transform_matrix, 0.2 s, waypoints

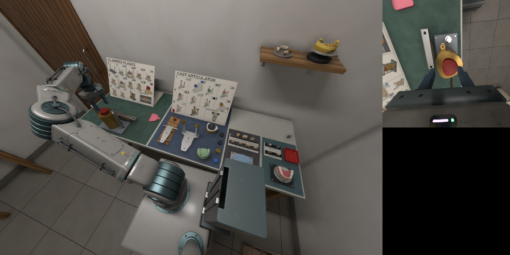R 625 -311 190, 0 2 -100, 5 100 2, 56. Base. Head -74 54. Camera -56 81 733, 17 -57 -80, -96 -28 0
matrix: -0.999 0.050 0.004 0.625 0.050 0.999 0.021 -0.311 -0.003 0.021 -1.000 0.190; gripper: 0.056
base: 0.000 0.000 0.000
head: -1.283 0.934

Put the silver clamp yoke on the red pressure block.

matrix: -0.998 0.059 0.005 0.618 0.059 0.992 0.111 -0.352 0.002 0.112 -0.994 0.182; gripper: 0.046
